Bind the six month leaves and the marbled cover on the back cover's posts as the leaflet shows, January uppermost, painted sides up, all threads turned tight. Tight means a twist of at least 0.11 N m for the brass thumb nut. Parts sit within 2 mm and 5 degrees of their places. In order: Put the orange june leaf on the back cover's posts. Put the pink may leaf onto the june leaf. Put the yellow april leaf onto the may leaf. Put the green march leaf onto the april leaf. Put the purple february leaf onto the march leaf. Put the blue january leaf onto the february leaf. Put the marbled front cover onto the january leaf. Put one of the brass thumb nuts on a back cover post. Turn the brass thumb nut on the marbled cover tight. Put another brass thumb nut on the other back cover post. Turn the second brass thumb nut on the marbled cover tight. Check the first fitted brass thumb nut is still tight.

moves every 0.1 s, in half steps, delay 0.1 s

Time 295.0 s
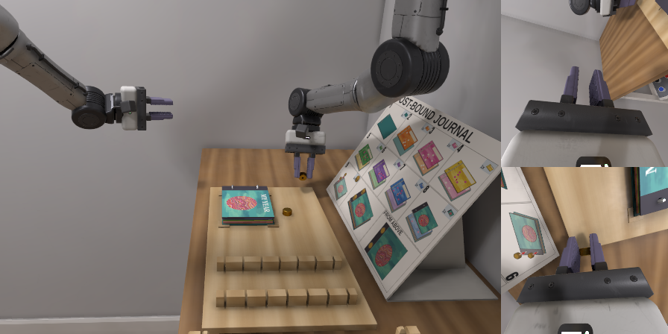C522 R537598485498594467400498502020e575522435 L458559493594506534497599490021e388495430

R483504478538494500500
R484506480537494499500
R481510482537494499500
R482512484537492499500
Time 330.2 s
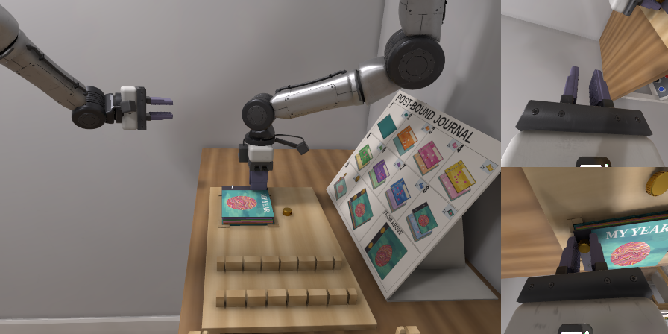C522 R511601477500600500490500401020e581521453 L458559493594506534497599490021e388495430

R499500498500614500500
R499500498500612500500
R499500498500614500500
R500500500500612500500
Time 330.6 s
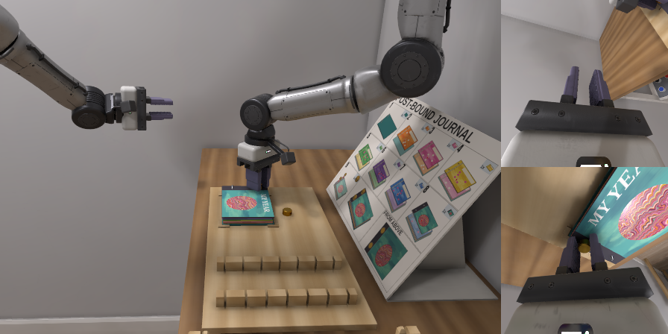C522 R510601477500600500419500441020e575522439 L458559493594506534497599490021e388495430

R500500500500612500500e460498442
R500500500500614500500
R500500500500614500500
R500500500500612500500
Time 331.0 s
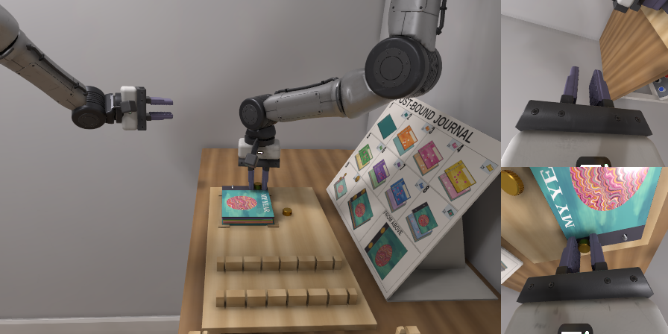C522 R510601477500600500402500519020e566521426 L458559493594506534497599490021e388495430

R500500500500614500500
R500500500500612500500e440482458
R500500500500612500500e464488477
R500500500500614500500e487496493
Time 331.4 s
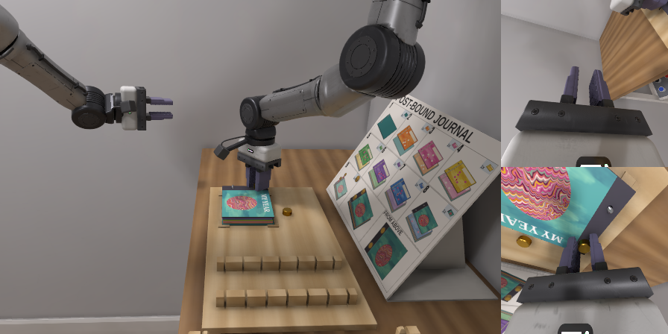C522 R510601477500600500448500585020e554518418 L457559493594506534497599490021e388495430

R500500500500614500500e495498497
R500500497500606500500e500500500
R500500497500568500500e504502502
hold
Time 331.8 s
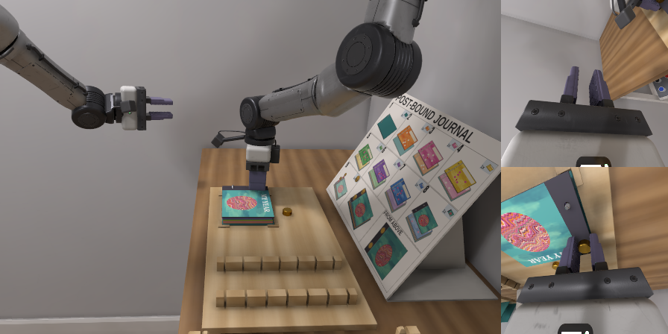C522 R510601477500600500515500599020e554518418 L457559493594506534497599490021e388495430

hold
hold
R500500497500502500513
hold
R500500497499500498500
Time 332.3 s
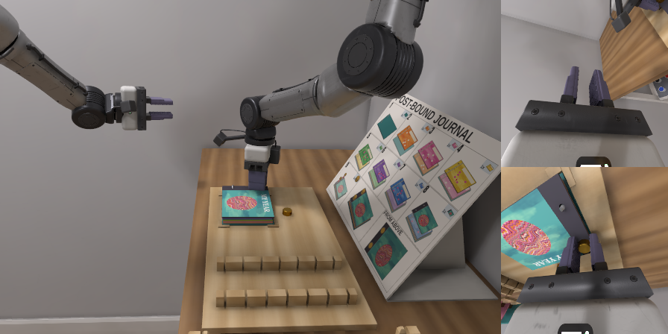C522 R510601477500600500517500598020e555518418 L458559493594506534497599490021e388495430

hold
R498500501
hold
R500490500500498500500
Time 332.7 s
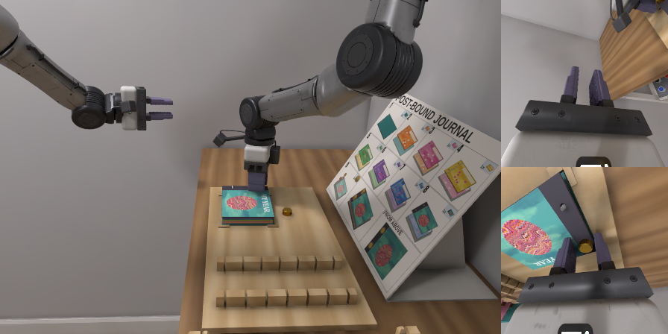C522 R510601476500600500517500599033e554518418 L458559493594506534497599490021e388495430

R503470498500494500500
R514454482500488500500
R530446461500478500500
R549460436500474500500e569488439
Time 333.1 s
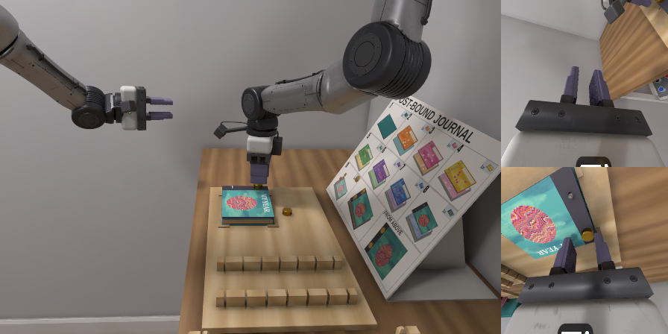C522 R513592473500600500508500600033e559517411 L457559493594506534497599490021e388495430

R560490420500476500500e580484440
R561512422500482500500
R551522435500488500500
R532518457500494500500
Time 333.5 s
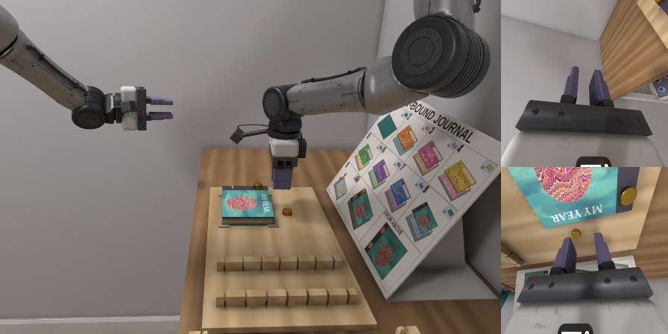C522 R525593457500600500494500600033e573513400 L458559493594506534497599490021e388495430

R514510482
hold
hold
hold
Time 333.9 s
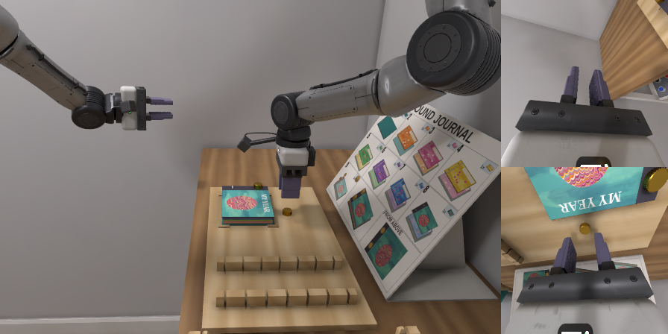C522 R527594455500600500493500600033e575513398 L458559493594506534497599490021e388495430

hold
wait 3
R500522500
R500544503500498500500
R500550503
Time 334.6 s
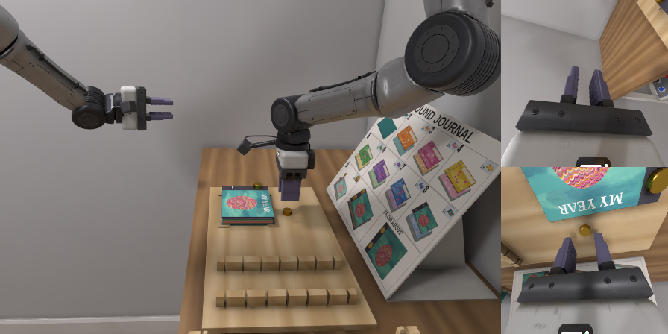C522 R527599455500600500493500600033e574514400 L458559493594506534497599490021e388495430

R500542500e497510522
R500530497
R502520499500500500467
R500510500
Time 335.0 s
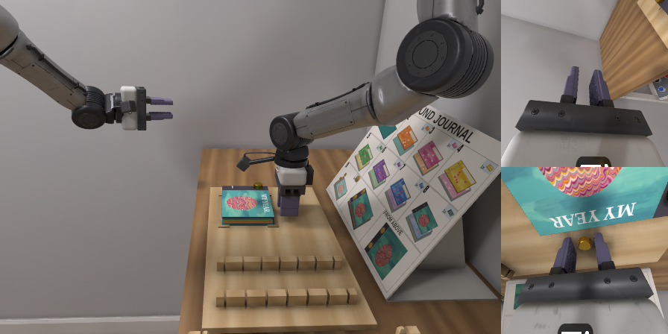C522 R527606455500600500493500600033e573515404 L458559493594506534497599490021e388495430

R498506501
R500502500
hold
hold
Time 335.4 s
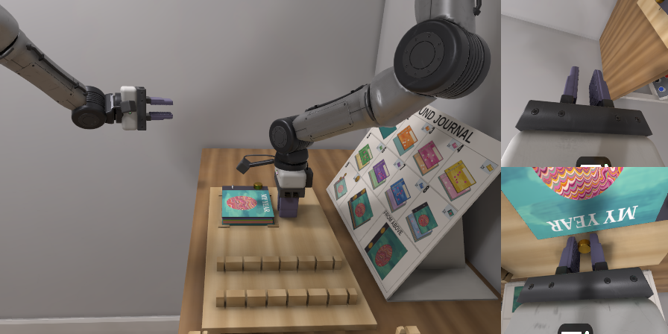C522 R527606455500600500493500600020e573515404 L458559493594506534497599490021e388495430

hold
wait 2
R497480502500498500500
R489458506500494500500
R472444517500482500500
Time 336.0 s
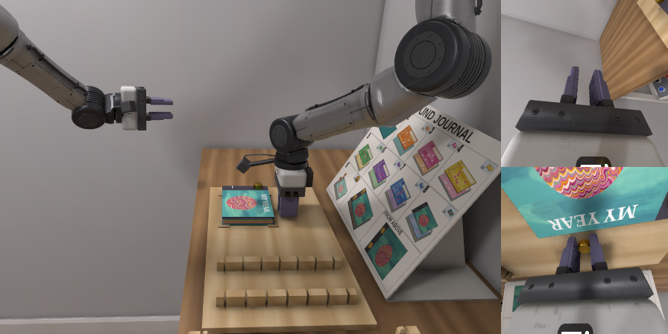C522 R526603455500600500491500600020e573515403 L458559493594506534497599490021e388495430

R453442531500470500500
R435454546500464500500e479518547
R419472553500464500500e462524565
R412488559500468500500e444522574
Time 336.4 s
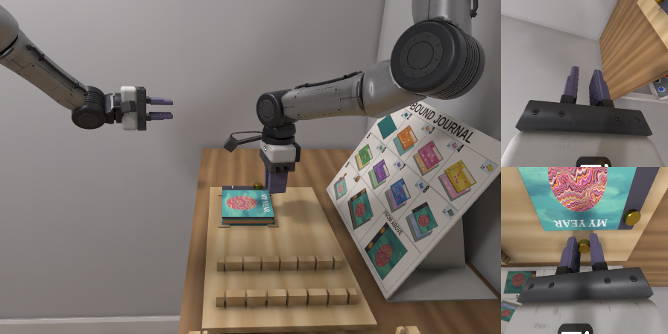C522 R516593462500600500470500595020e568518411 L458559493594506534497599490021e388495430

R410496557498474501500e436516573
R423502550498482501500e439510565
R441506538500488500500e452504553
R469504522
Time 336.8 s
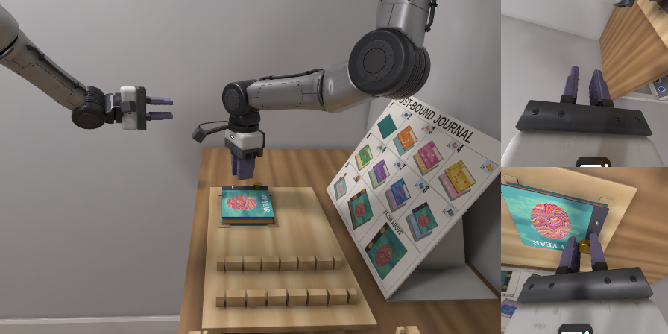C522 R498593474500600500454500589020e556520425 L457559493594506534497599490021e388495430

R489500509
hold
hold
R502500499500456500500
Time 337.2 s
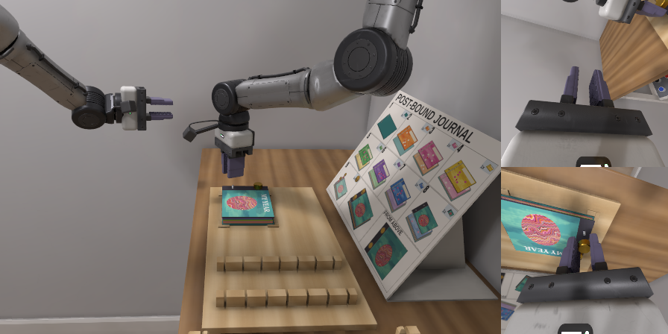C522 R495593476500600500453500588020e555520426 L458559493594506534497599490021e388495430

R502500499500412500500
R503500500500396500500e546512555
R500500500498394501500
R503500500500394500500
